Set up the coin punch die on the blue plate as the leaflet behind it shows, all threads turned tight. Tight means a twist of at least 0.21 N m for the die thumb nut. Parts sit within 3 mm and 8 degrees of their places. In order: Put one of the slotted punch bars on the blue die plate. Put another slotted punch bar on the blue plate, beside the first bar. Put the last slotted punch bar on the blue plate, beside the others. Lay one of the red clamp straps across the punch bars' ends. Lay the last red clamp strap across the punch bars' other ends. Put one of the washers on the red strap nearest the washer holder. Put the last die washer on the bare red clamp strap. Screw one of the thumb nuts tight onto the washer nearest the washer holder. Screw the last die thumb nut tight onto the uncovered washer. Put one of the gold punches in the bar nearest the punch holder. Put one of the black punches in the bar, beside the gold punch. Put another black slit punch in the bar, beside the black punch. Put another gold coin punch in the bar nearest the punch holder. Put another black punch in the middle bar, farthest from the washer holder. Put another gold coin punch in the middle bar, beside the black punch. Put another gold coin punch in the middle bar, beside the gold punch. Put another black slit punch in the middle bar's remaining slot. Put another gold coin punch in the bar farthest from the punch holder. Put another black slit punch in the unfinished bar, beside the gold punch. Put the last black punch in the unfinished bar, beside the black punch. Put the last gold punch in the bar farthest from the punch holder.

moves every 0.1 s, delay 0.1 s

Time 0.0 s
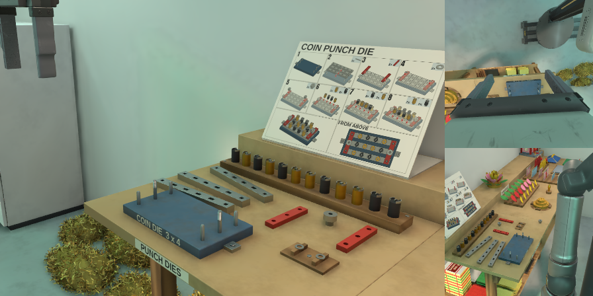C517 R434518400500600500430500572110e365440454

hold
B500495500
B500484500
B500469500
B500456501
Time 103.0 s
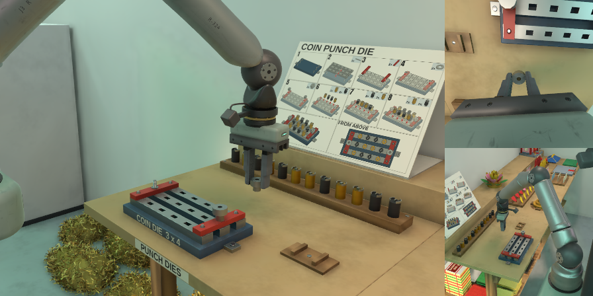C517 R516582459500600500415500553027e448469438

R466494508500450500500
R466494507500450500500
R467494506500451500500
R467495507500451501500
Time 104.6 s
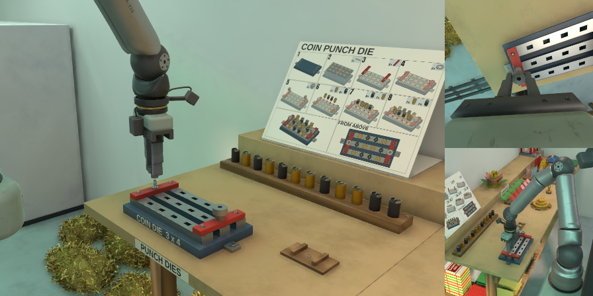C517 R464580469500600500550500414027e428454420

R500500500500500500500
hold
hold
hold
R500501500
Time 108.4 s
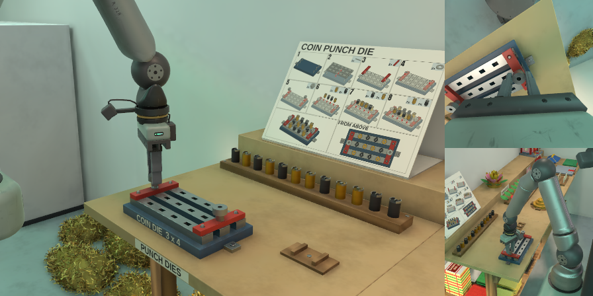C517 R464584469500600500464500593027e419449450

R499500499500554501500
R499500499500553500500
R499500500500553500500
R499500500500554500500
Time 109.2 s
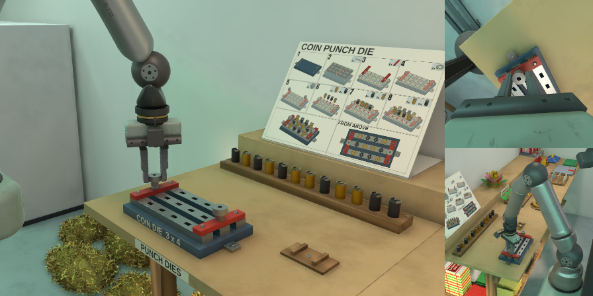C517 R464584469500600500598500519027e414450462

R500500500500553500500
R500500500500554500500
R500500500500554500500
R500500500500553500500
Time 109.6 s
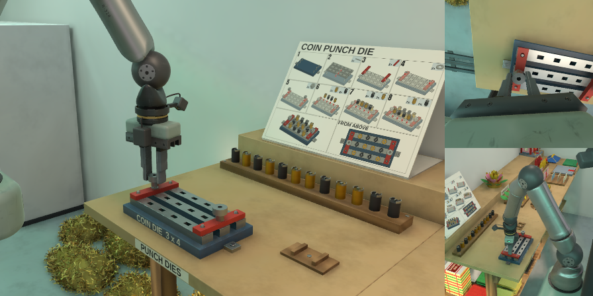C517 R464584469500600500581500441027e412452468

R500500500500550499500
R500500500500531499500
R500500499500510500500
hold
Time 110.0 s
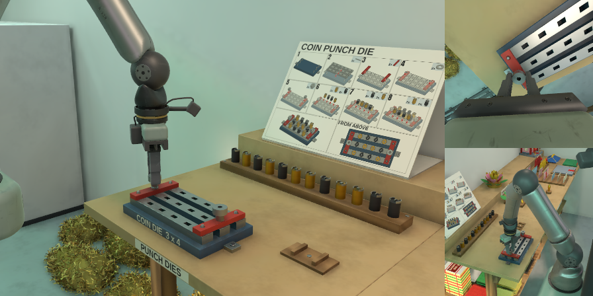C517 R464584469500600500526500404027e409454475

hold
R500500499500500500510
hold
R500500500
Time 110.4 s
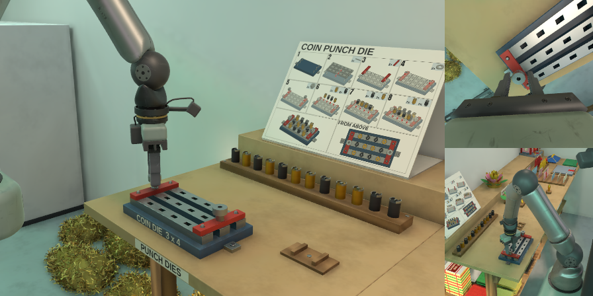C517 R464584469500600500525500403037e409454475

hold
R500500500500488500500
R500500500500466500500
R500500500500451500500
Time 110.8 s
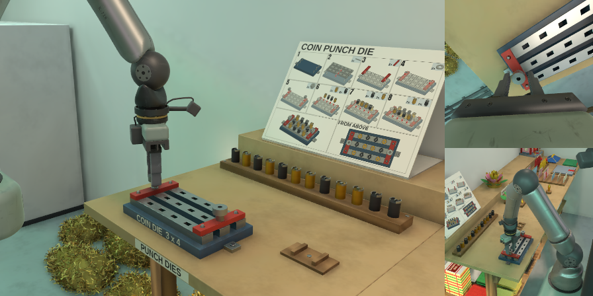C517 R464584469500600500538500408037e409453474

R500500500500446500500
R500500500500446500500
R500500500500447500500
R500500500500446500500
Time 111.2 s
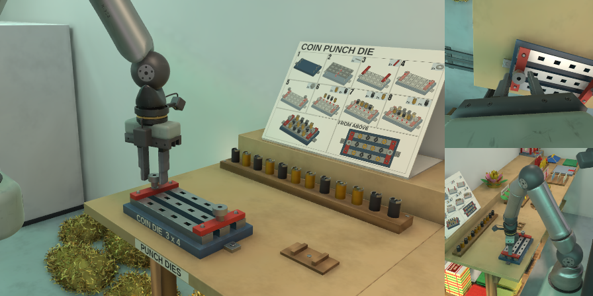C517 R464585469500600500593500464037e412451467

R500500500500446500500
R500500500500447500500
R500500500500447500500
R500500500500446500500
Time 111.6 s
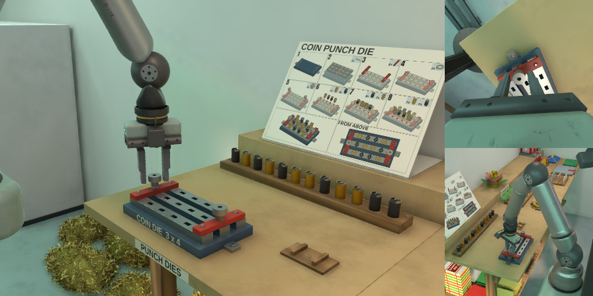C517 R464585469500600500590500544037e415450461

R500500500500446500500
R500500500500446500500
R500500500500447500500
R500500500500446500500
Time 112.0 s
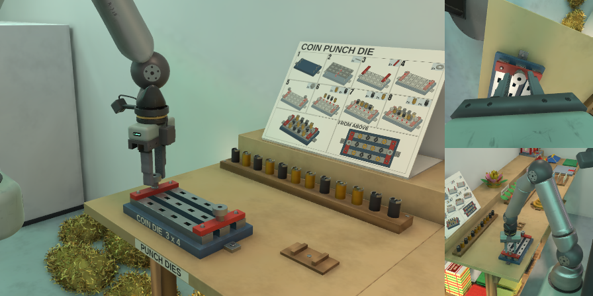C517 R464585469500600500529500596037e417449455

R500500500500446500500
R500500500500446500500
R500500500500447500500
R500500500500447500500
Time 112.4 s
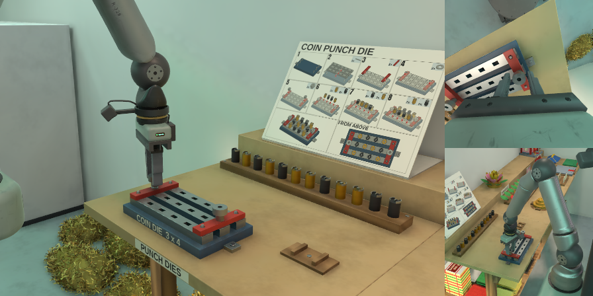C517 R464585469500600500459500591037e420449449

R500500500500446500500
R500500500500446500500
R500500500500447500500e506502484
R500500500500447500500
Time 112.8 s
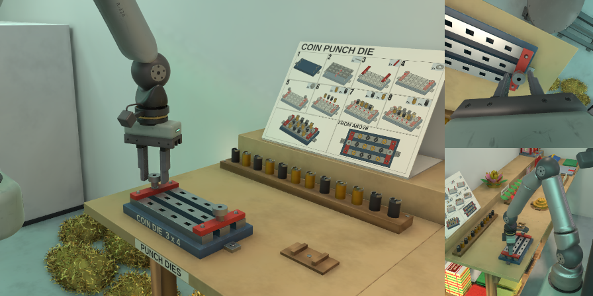C517 R464584469500600500402500522037e422450443

R500500500500446500500
R500500500500446499500
R500500500500446499500
R499500500500447500500
